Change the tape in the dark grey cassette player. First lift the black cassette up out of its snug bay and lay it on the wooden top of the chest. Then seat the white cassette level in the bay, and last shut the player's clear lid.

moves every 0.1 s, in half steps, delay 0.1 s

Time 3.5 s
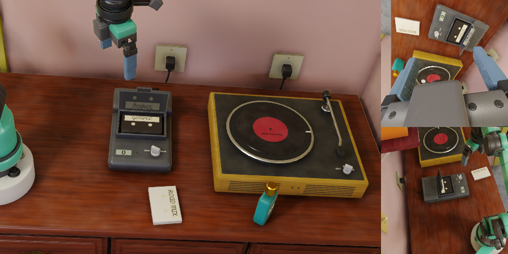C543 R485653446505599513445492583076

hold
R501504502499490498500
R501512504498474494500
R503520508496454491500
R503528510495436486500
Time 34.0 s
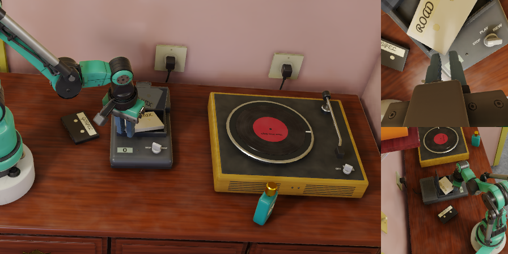C543 R488712463508598516590500457012

R500492513500512500500
R498500511500510500500
R498508507500508500500
R498512504
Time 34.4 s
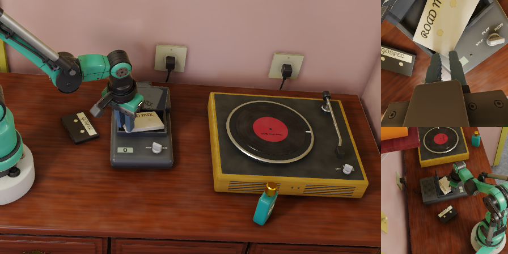C543 R488711466509598515587500451012

R498512501500502500500
R500510500
hold
hold
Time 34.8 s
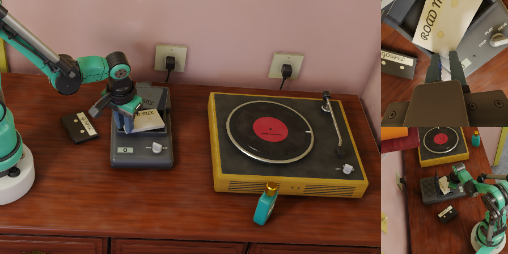C543 R488712466509598515586500448012

R500502500
R500496500
R500490500
R499486496501498502500
R500488480501488502500
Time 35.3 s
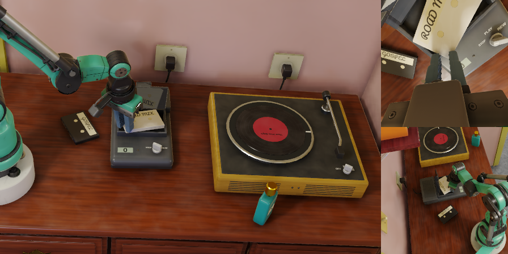C543 R488711466509598515586500449012

R501496467500478500500
R501512474500482500500
R500524490
R500520497500498500500
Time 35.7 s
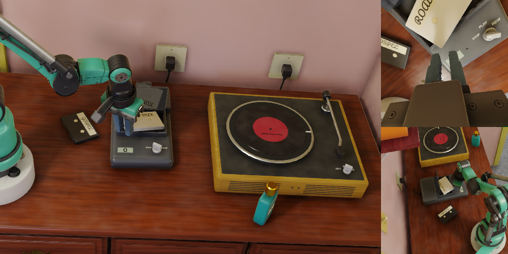C543 R488711462507598516591500458012

hold
hold
hold
R500500507
R501500512
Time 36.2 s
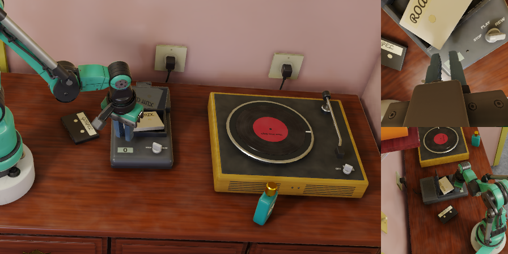C543 R488713461507598516591500459012

R501500514499500498500
R502500513
R502500509
hold
